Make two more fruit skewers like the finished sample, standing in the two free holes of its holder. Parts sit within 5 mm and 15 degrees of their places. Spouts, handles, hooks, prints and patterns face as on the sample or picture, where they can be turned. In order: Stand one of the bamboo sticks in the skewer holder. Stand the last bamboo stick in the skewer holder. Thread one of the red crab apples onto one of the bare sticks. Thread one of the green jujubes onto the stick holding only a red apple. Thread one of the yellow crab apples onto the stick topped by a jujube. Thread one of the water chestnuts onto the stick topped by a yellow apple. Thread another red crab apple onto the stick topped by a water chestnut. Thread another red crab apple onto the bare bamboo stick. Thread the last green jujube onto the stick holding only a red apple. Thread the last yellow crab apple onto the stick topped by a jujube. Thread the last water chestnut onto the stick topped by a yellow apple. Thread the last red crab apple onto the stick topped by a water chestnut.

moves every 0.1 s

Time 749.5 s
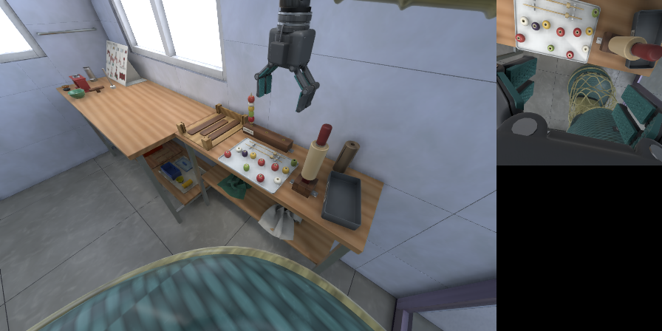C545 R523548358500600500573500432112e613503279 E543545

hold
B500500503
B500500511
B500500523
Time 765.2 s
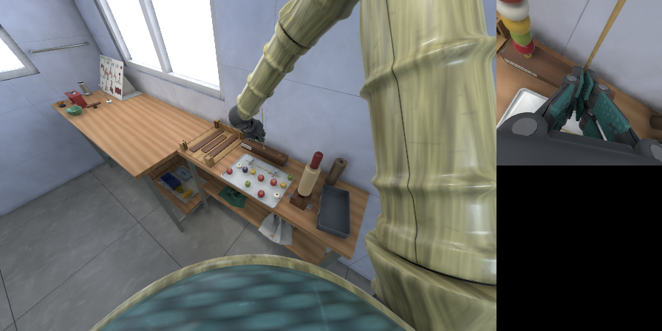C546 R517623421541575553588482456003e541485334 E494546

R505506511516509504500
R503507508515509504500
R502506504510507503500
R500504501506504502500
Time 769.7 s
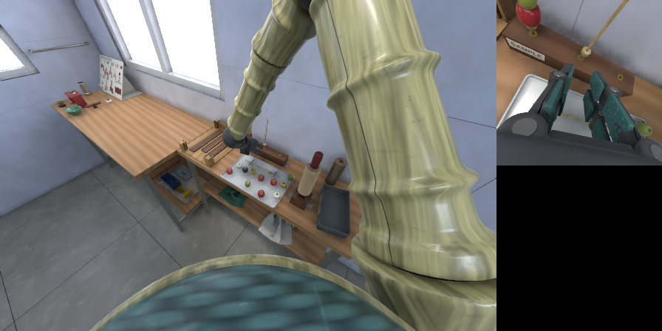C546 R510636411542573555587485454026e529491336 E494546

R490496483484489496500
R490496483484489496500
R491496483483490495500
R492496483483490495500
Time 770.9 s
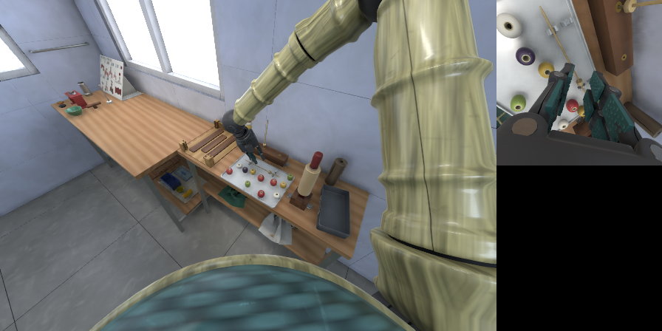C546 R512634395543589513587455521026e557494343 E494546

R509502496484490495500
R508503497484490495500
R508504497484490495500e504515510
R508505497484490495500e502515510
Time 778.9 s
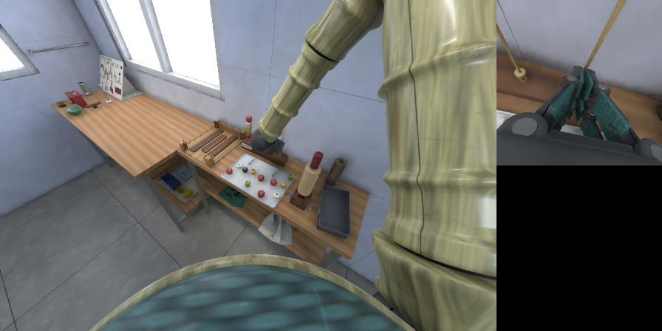C546 R539631410545564563582500442003e554487336 E494546

R500501500
hold
hold
R500501499
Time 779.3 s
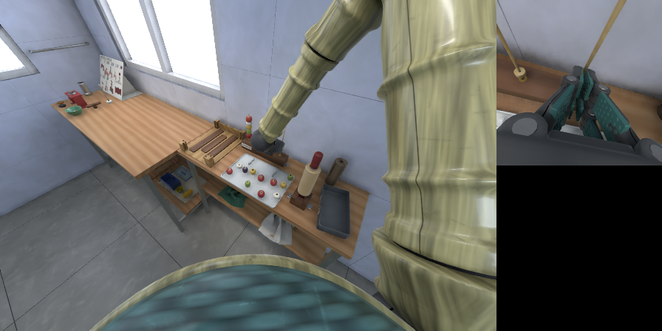C546 R539631410545564563582500442003e554487337 E494546

R500504499
R500509500
R499513501499500499500
R499513500
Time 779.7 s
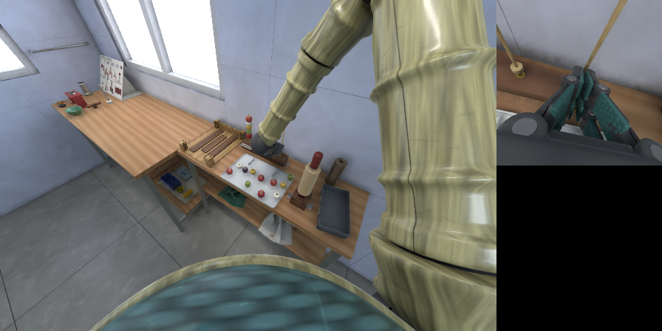C546 R539635410545564562582499442003e553490339 E494546

R500512500
R500508500
R500504500500500500520e503504503
hold
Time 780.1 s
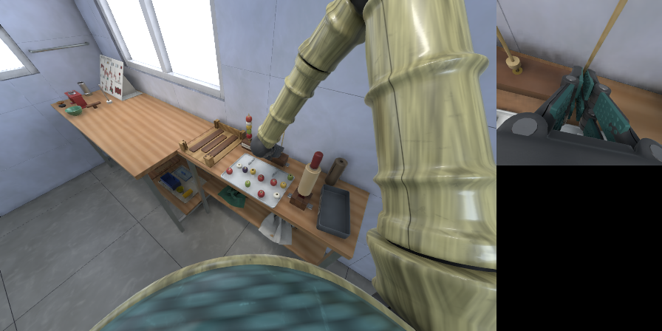C546 R539638410545564562582499442011e552492341 E494546

hold
R499500500
hold
hold
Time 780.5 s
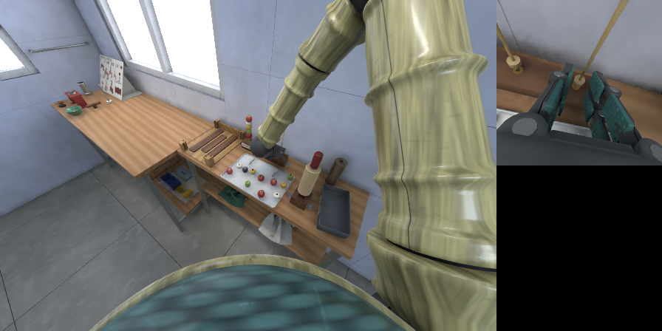C546 R539638410545564562582499442026e552493341 E494546

R501499500
hold
hold
R496500494500500500514
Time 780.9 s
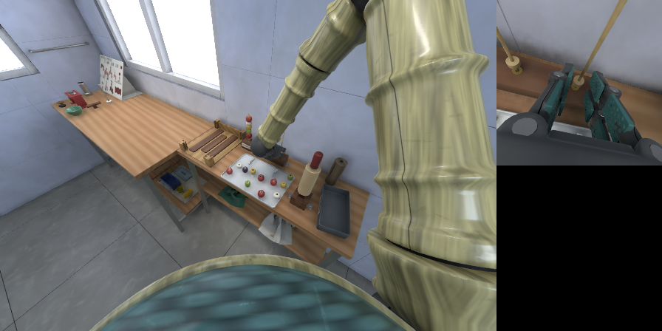C546 R539638410545564562581499442026e552492341 E494546

R491501488
R484501479
R477501470
R471501464500501501500
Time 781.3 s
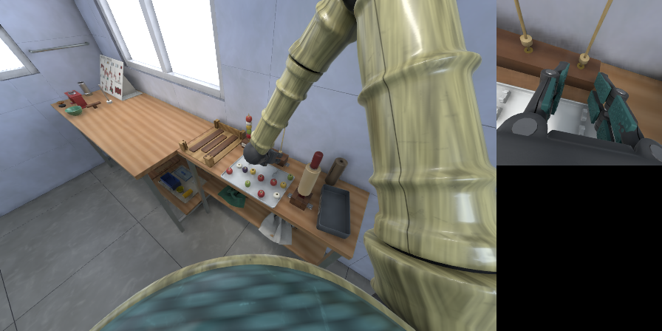C546 R531639399545564562581499442040e547491340 E494546

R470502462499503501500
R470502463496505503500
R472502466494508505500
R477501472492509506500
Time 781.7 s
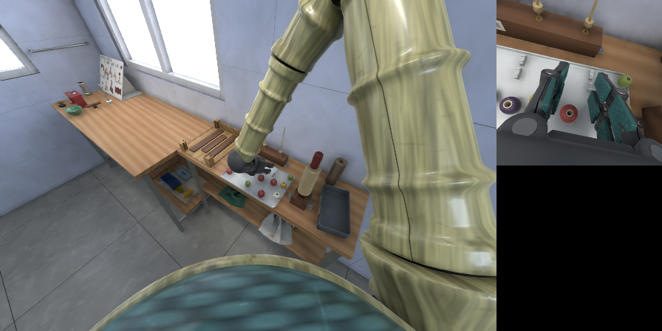C546 R519640384547570555576500435040e540490338 E494546

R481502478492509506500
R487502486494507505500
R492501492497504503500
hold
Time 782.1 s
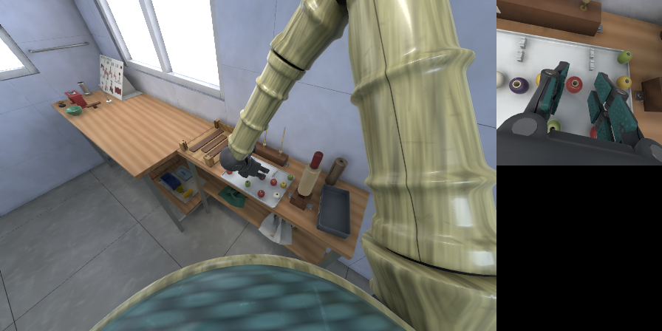C546 R514640378547576546570499429040e541490338 E494546

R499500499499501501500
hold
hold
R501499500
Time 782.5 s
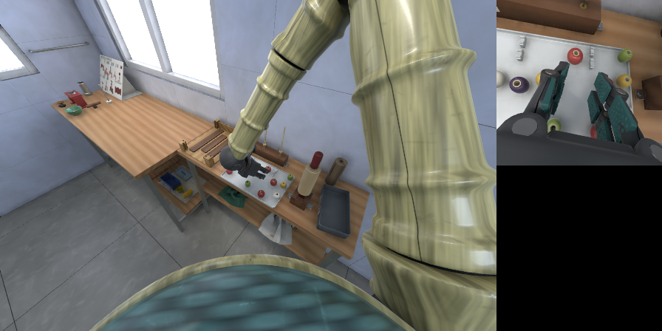C546 R514640378547576545570499429040e542490338 E494546

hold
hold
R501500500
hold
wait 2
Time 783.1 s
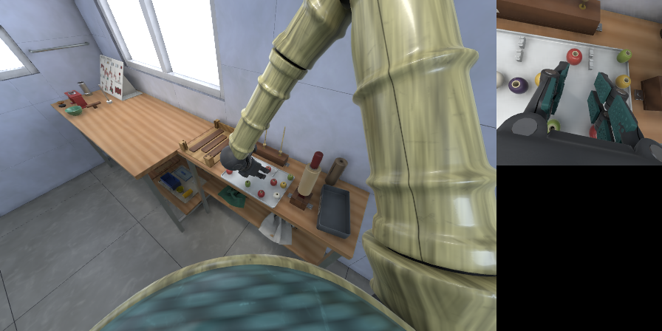C546 R514640378547576545570499429040e542490338 E494546

R502500505500502500500
R505500511500504500500
R510500520500509500500
R514499527500514500500
